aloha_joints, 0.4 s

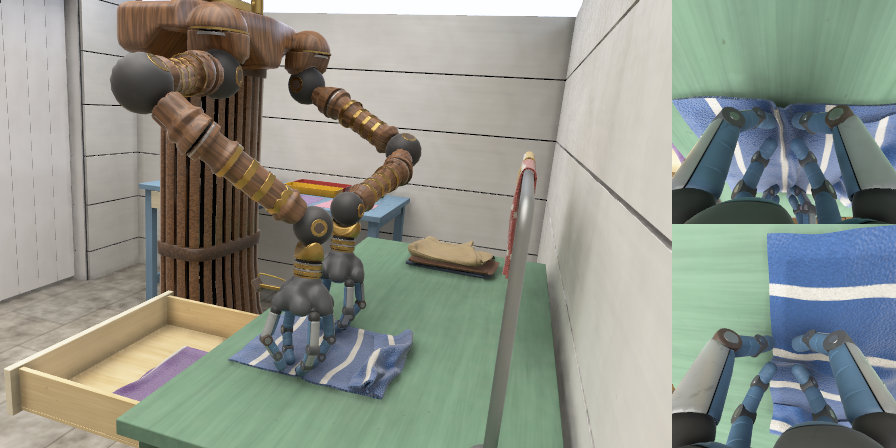R joints 73 88 -129 108 64 -59 -5, 521 -528 823, 2 -17 -99, 63 77 -12, 43, tips 0 -31 178, 30 0 177, 0 31 177, -29 0 177. L joints -8 68 -102 82 66 -66 -33, 496 -306 823, 2 -17 -98, 63 77 -12, 37, tips 0 29 177, 28 0 176, 0 -28 177, -28 0 177. Torso joints 421. Base. Camera 995 -1407 1343, -41 89 -22, 90 43 7
[-0.140, 1.181, -1.785, 1.427, 1.160, -1.146, -0.576, 0.19, 0.000, 0.029, 0.177, 0.028, 0.000, 0.176, 0.000, -0.028, 0.177, -0.028, 0.000, 0.177, 1.281, 1.539, -2.256, 1.884, 1.119, -1.038, -0.095, 0.22, 0.000, -0.031, 0.178, 0.030, 0.000, 0.177, 0.000, 0.031, 0.177, -0.029, 0.000, 0.177, 0.421, 0.000, 0.000, 0.000]

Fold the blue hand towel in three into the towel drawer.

[-0.134, 1.179, -1.787, 1.432, 1.157, -1.145, -0.576, 0.18, 0.000, 0.028, 0.177, 0.026, 0.000, 0.176, 0.000, -0.027, 0.177, -0.027, 0.000, 0.177, 1.280, 1.536, -2.258, 1.887, 1.113, -1.040, -0.089, 0.20, 0.000, -0.029, 0.178, 0.028, 0.000, 0.178, 0.000, 0.029, 0.178, -0.028, 0.000, 0.178, 0.421, 0.000, 0.000, 0.000]
